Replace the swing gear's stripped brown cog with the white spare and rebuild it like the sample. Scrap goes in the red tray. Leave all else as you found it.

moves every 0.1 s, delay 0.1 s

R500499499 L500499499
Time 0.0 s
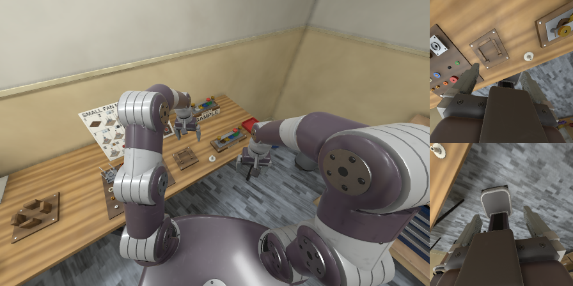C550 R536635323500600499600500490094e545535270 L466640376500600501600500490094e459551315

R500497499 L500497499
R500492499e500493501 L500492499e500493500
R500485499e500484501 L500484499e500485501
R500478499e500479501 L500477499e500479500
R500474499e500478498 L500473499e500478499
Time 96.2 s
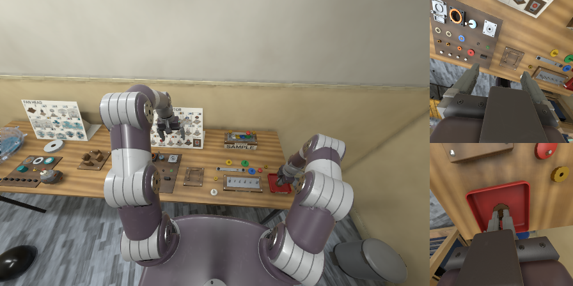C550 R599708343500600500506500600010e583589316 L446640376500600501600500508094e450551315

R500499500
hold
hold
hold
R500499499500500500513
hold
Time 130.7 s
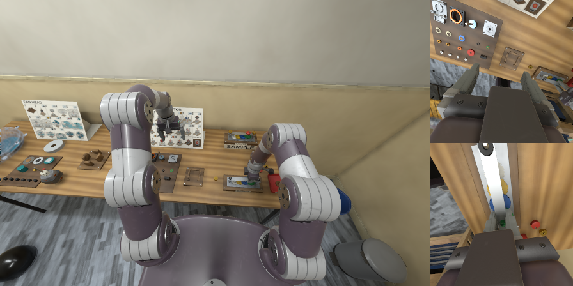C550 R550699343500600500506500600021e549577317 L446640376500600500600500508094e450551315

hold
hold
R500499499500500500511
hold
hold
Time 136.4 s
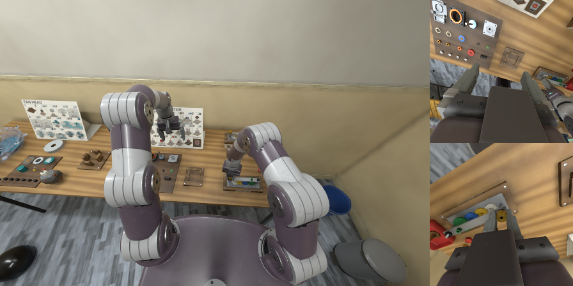C550 R522694345500600500405500531024e531575314 L446640376500600500600500508094e450551315

R501500499500557501500
R501500499500557500500
R501500499500556500500
R501500499500556500500
R501500499500557501500
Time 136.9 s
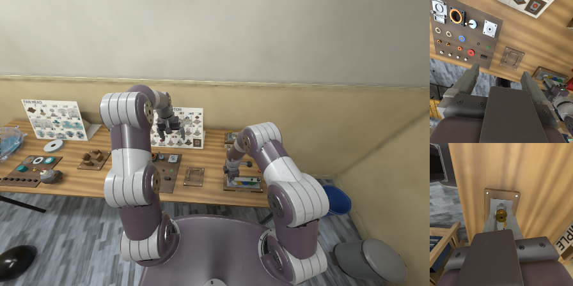C550 R522694345500600500488500599024e531574314 L446640376500600500600500508094e450551315

R501500499500556501500
R501500499500556500500
R501500499500556500500
R501500499500557501500
R501500499500557501500
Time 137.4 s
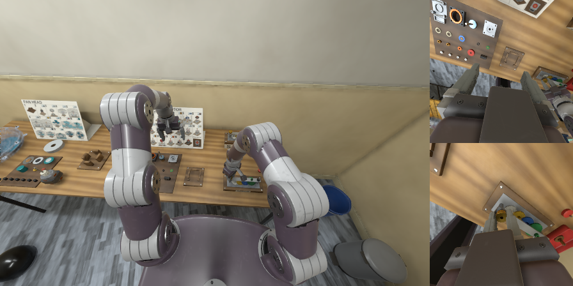C550 R522694345500600500580500560024e531574314 L446640376500600500600500508094e450551315

R501500498500556501500
R501500498500556501500
R500500498500556501500
R500500498500557502500
R500500498500557502500
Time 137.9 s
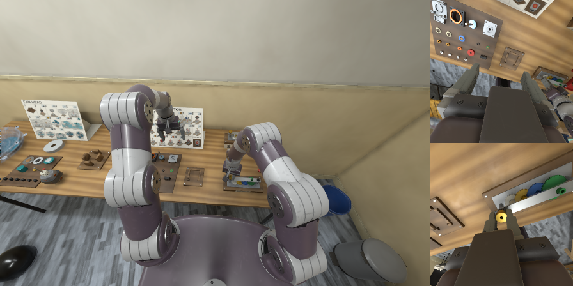C550 R522694345501600500592499461024e531574314 L446640376500600500600500508094e450551314

R500500498500557501500
R500500499500557501500
R500500499500556501500
R500500499500556501500
R500500499500556501500
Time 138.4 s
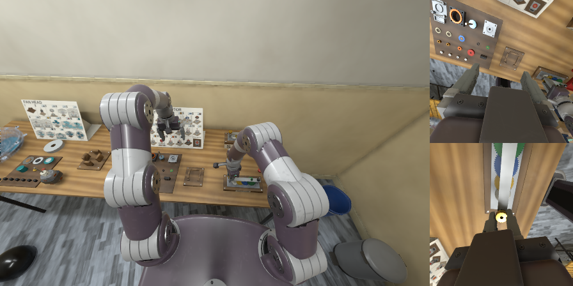C550 R522694345500600500511500401024e531575314 L446640376500600500600500508094e450551315

R500500499500557501500
R500500499500556500500
R500500499500548500510
R500500499500508500509
R500499499500466500500
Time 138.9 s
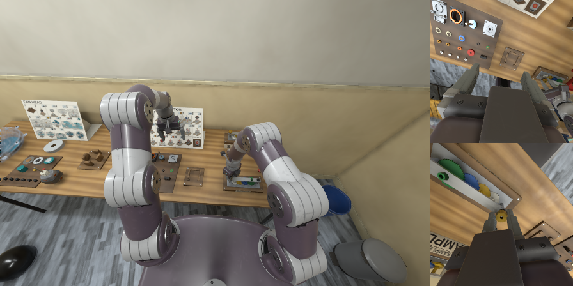C550 R522694345500600500422500437034e531575314 L446640376500600500600500508094e450551315

R500498499500445500500
R501499499500440500500
R501499499500440500500
R501499499500441500500
R500499499501441500500
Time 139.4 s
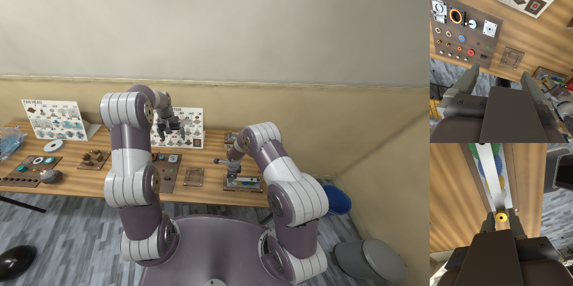C550 R522694345500600500500500400032e531575314 L446640376500600500600500508094e450551315

R500500499501441500500
R500500499500440499500
R501499499500440499500
R501499500500440500500
R501499499500440500500
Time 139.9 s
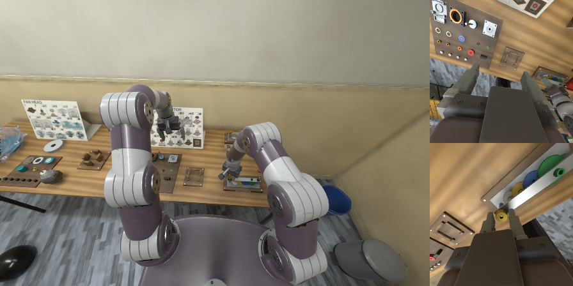C550 R522694345500600500589500455032e531575314 L446640376500600500600500508094e450551315

R500499499500440499500
R500499499501441499500
R500499499501441500500
R501499499500441500500
R501500499500440499500
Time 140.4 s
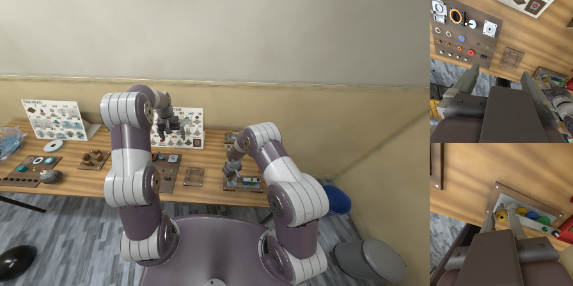C550 R522694345500600501586500551032e531574314 L446640376500600500600500508094e450551314

R501500499500440499500
R500499499501441499500
R500499499501441500500
R501499499500440500500
R501499499500441499500
